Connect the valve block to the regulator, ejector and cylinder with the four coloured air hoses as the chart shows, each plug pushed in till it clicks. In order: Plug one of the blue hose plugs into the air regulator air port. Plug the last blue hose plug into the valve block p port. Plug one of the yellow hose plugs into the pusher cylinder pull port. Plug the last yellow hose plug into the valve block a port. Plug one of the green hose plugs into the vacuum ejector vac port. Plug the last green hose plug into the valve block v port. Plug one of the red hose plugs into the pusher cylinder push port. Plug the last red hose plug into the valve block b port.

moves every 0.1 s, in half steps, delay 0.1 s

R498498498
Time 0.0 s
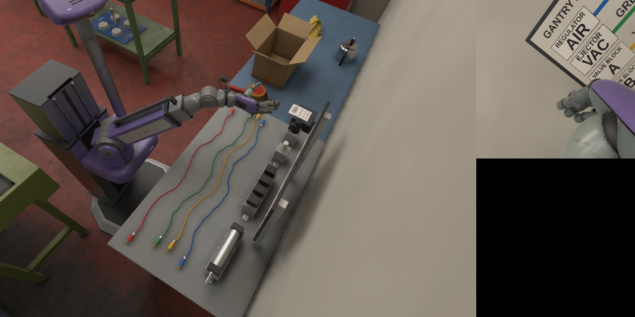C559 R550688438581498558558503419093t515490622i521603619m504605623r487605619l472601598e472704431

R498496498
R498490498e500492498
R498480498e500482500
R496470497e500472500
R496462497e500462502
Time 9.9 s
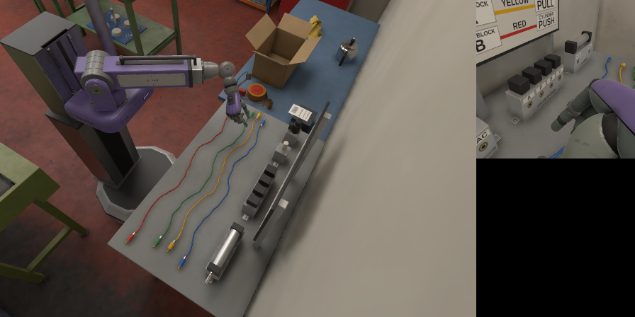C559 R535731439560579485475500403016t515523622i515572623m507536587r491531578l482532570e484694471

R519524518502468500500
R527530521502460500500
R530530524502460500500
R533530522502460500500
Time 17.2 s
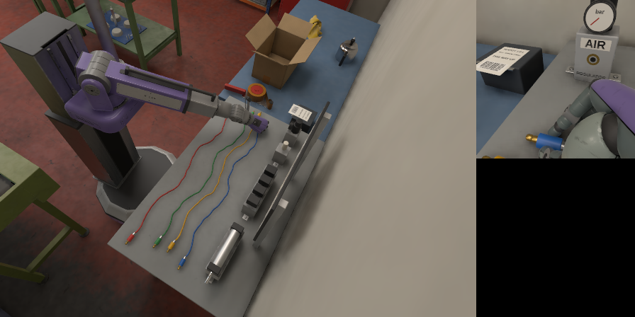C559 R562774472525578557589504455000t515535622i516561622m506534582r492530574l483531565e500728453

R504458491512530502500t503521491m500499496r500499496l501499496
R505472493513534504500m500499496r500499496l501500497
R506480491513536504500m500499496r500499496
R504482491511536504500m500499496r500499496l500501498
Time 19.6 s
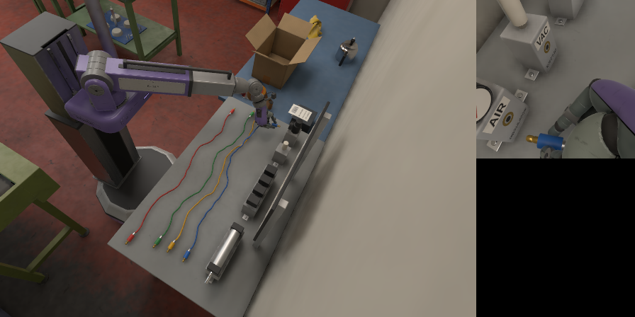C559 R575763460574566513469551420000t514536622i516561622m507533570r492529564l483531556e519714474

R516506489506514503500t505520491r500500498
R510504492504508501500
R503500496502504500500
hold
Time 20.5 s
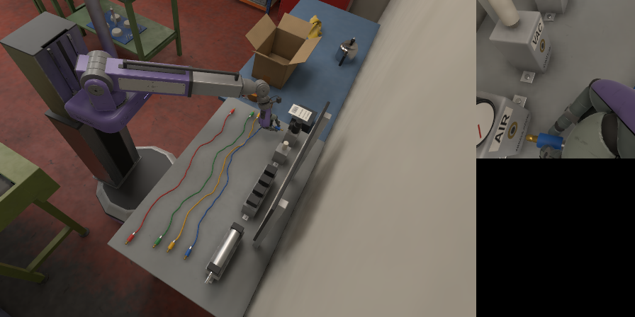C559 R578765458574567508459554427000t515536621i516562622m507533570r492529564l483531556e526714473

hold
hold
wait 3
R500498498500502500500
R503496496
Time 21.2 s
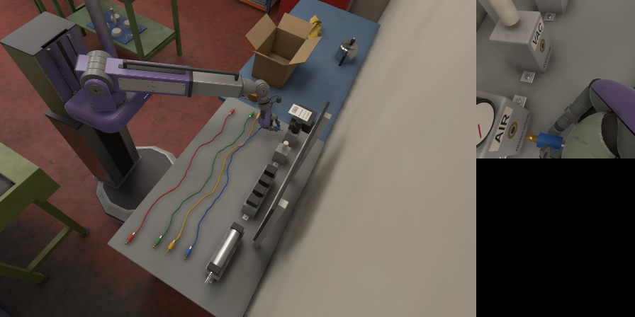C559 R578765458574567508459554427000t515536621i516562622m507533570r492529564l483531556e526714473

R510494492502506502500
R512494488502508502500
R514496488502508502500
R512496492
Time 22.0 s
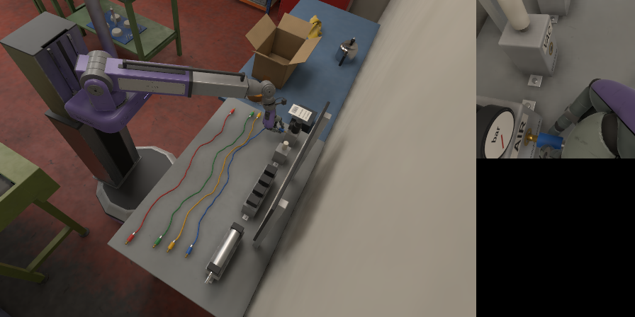C559 R583764455573568504454554430000t515536621i516562622m507533570r492529564l483531556e532713472

hold
Rt503517494i503480494m500500499
Rt504519493i504478493
hold
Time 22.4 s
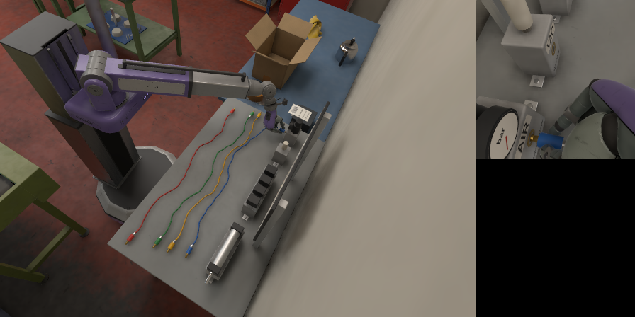C559 R584764454573568504454554430000t515536622i516562622m507533570r492529564l483531556e533713471

Rt504519492
hold
hold
hold
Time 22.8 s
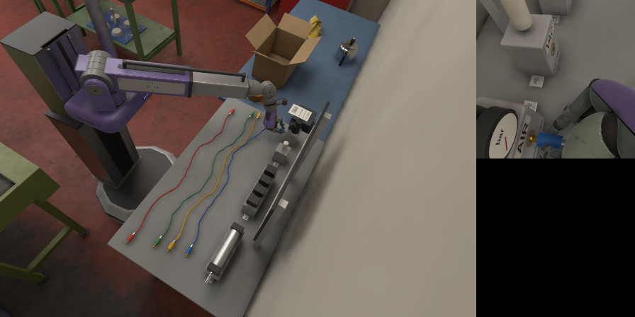C559 R584764454573568504454554430000t515537622i518562622m507533570r492529564l483531556e533713471

R502498498t506529485i504466485m500500501r499500499l501500502
Rt508537477i507458477
R504498499500502500500t508538476i507457476l500500501
R509496497502506502500i509457476
R513496494503508505500m500500499
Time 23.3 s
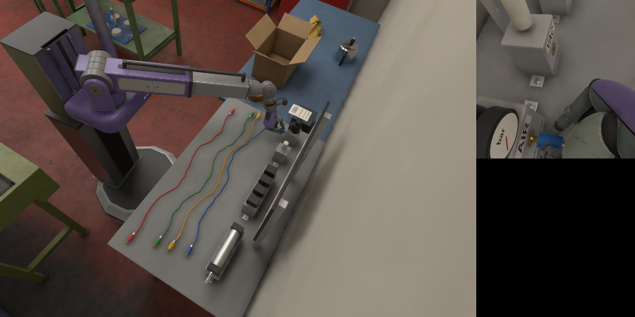C559 R584764454573568504453554430000t515537622i516561622m507533570r492529564l483531557e534713472

R518496493505512505500t509538476
R519498493505514507500
R520498491503514507500
R522498492503512507500
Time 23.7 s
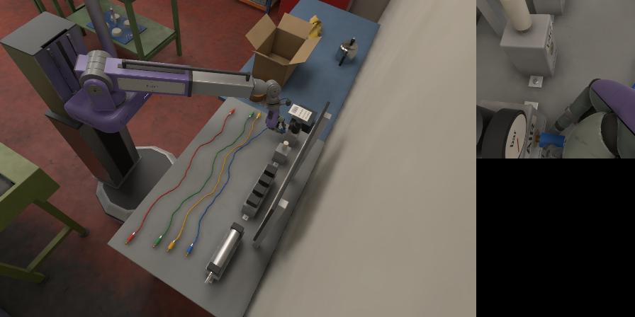C559 R586764454570571500446554435000t513539621i516563622m507533570r492529564l483531557e539712472

R521498494505512507500t512534479i511454475
R519498495505514507500t510535477i510454476
R517498495
hold
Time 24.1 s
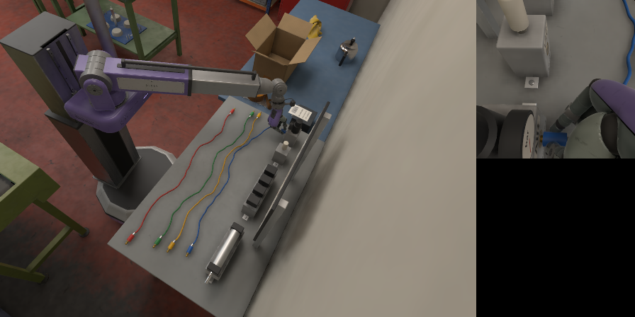C559 R587763454565576495436552443000t510544619i515567623m507533570r492529564l483531557e547710472

R511500494500500498500t511531479i510451475
hold
hold
R500502498497490493500
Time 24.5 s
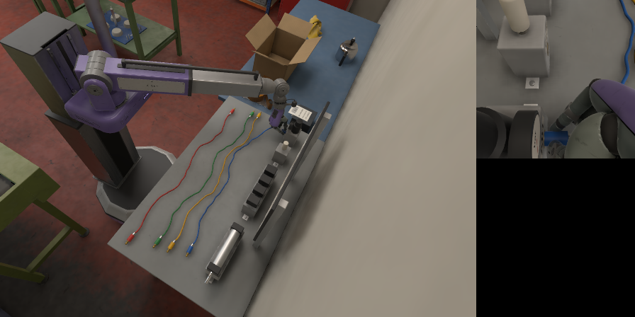C559 R588763453565576495436552444000t509545618i515568623m507533570r492529564l483531557e547710472

R492502501494480489500
R489502502494478487500
R489500502496482489500
R492498501497490493500
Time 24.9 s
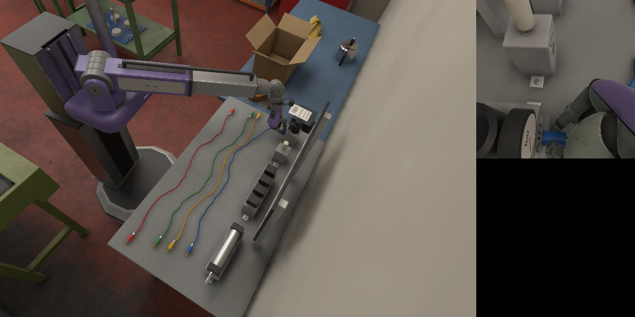C559 R587764453570571500446554435000t512543619i516567623m507533570r492529564l483531557e540712471

R494498501
hold
hold
R496498499t503518491i503474492r500500499
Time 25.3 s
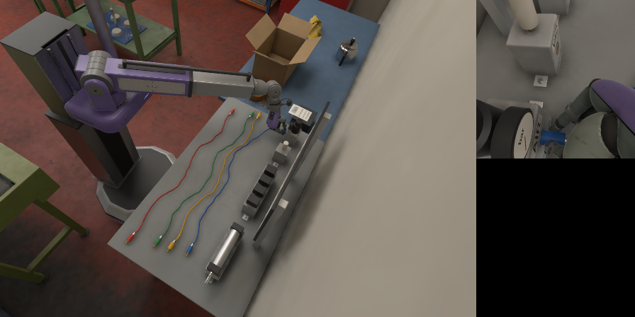C559 R587764453572570501449554433000t513543619i516566623m507533570r492529564l483531557e539712472

R498498500t499500500i500501500r500500501
Rt500500499r499500500
Rt500500499i501501500r500500499
Ri501500500r500500499
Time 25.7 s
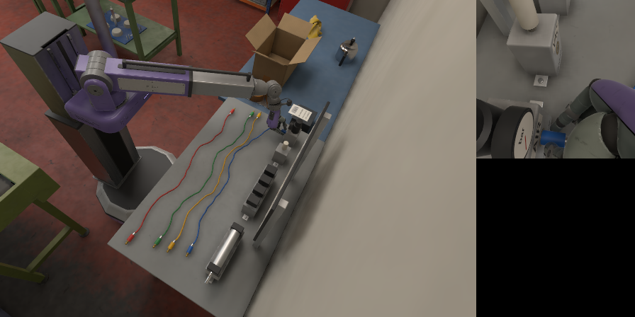C559 R587764454572570501449554433000t513541620i516569623m507533570r491529565l483531557e539712472

Rt500499500
R496492499t500495500i500504500m500500501r500500501l500500501
R489480502t501485502i499509500m500500503r500500503l499501504
R470452511t502483502i499510500m499502511r500502509l500500506
R448428517500498502500t502488502i499505500m499503510l500500510
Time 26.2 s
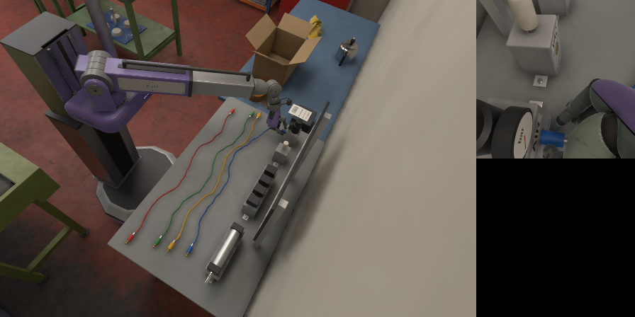C559 R587763454572570501449554433002t513535620i516573623m507533571r492528566l482531558e538711472

R427426497494488509500i499500500m500502509r499502508l500501507
R419442467489478516500i500497500m500501503r499501505l500501506
R425466440486472520500i500496500m500501503l500501504
R438484428486472520500m500501503r500501502l500500504
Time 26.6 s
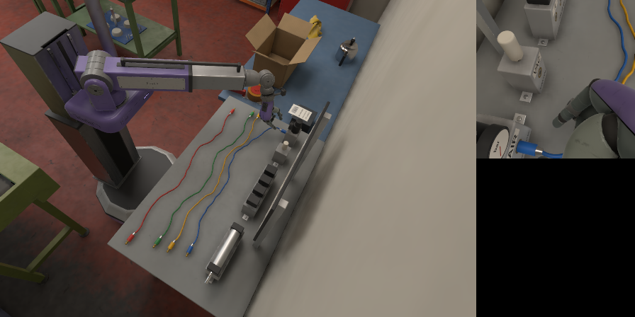C559 R573750453567574504451549427018t515523622i515577623m507535581r491531576l482532567e526699471

R443494419486470522500i500497500l500500502
R447498419484470522500i499497500m500501503l500500502
R447498419484470522500
R447500419484470522500i500499500m500501502
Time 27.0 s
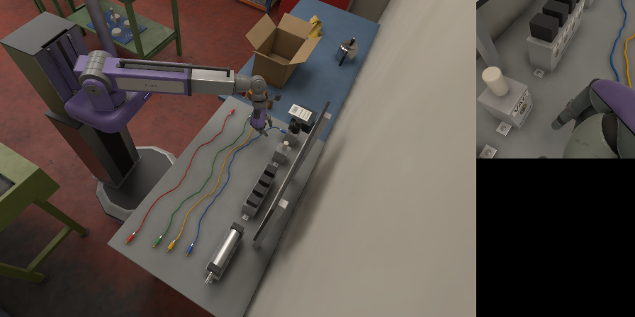C559 R561748438554583509462534414016t515523622i515573623m507536584r491532578l482532570e517697458

R448498418484470522500
R448500418484470522500
R449500420486472522500
R449500422486472522500
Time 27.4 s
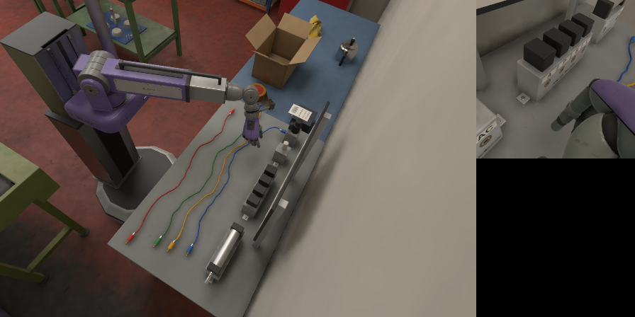C559 R550748422539592510478520404016t515523622i515572623m507537586r491532578l482532570e508697446

R447498419484470522500
R447498421484470520500
R447500419484470520500
R449500422484472522500
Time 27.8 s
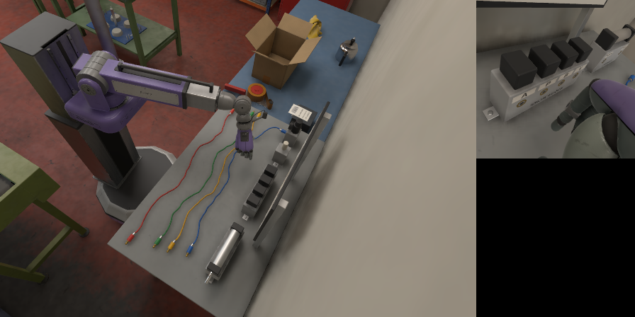C559 R540749406522597507497508400016t515523622i515572623m507537586r491532578l482532570e501697434

R449500422484472522500
R449500422484470522500
R447500421484470522500
R449500424484470522500
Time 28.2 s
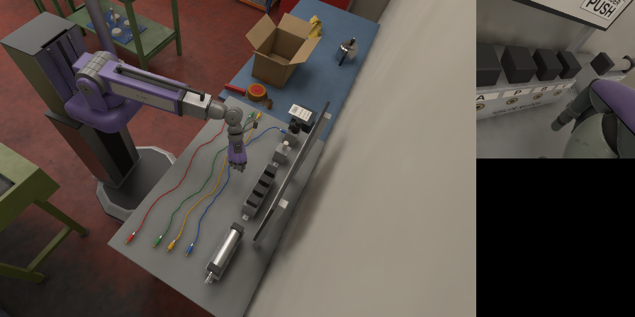C559 R529749389507600500518499402016t515523622i515572623m507537586r491532578l482532570e493698423

R447500421484470522500
R447502423484470520500
R447502423486472520500
R447502423486472522500
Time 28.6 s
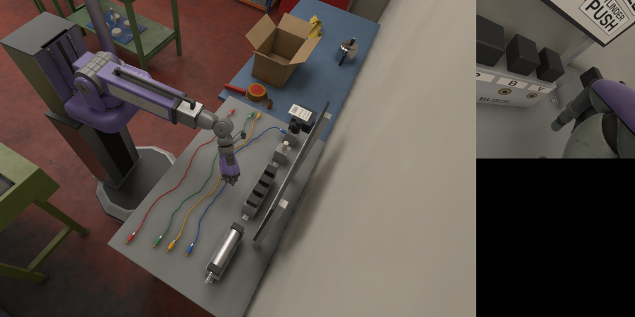C559 R518750373493599489539493408016t515523622i515572623m507537586r491532578l482532570e484700412

R447502421484470522500
R447502423484470522500
R447502423484470520500
R447502423484470520500
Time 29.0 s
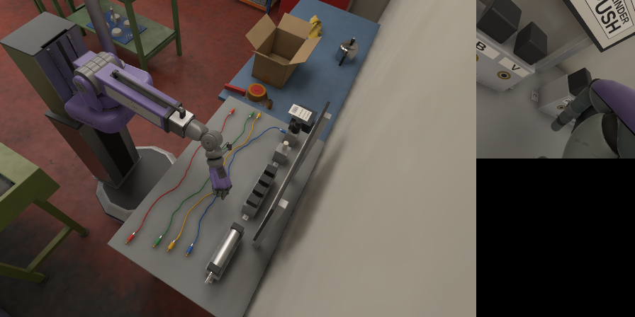C559 R506750355480595475561492421016t515523622i515572623m507537586r491532578l482532570e473702399

R447504423484470522500
R447510423484470522500
R447520423484470522500
R446528425484470522500
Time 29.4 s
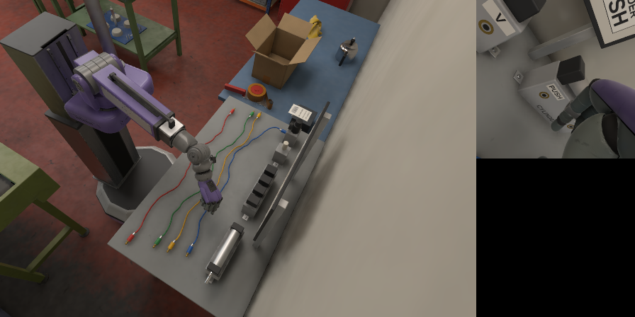C559 R495752338474588460578495437016t515523622i515572623m507537586r491532578l482532570e464705388

R446538425484470522500
R448546428486472520500
R456544439487476516500
R469534458492484511500
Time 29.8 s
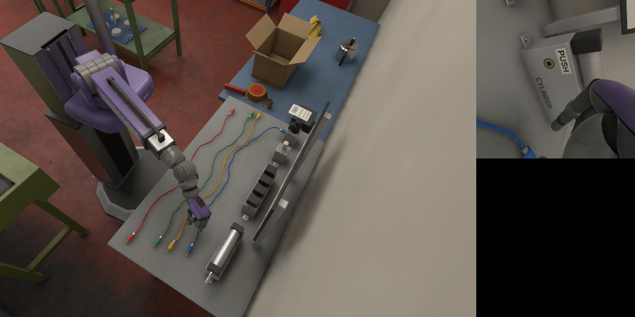C559 R484760323471579446589502455016t515523622i515572623m507537586r491532578l482532570e455714377

R483518481495492505500
hold
hold
R500500500
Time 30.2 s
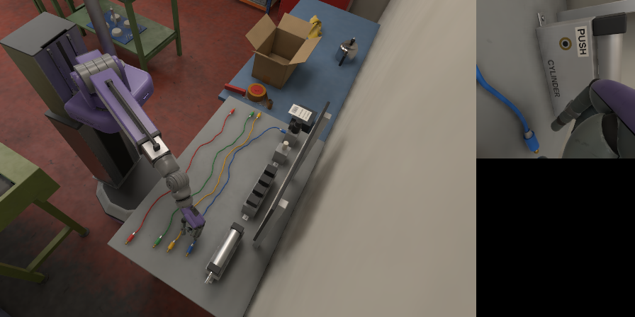C559 R481763319472576442591503460016t515523622i515572623m507537586r491532578l482532570e453716375

hold
hold
R499506492500498500500t501501500i500497500
R502514480t500503500i500495500
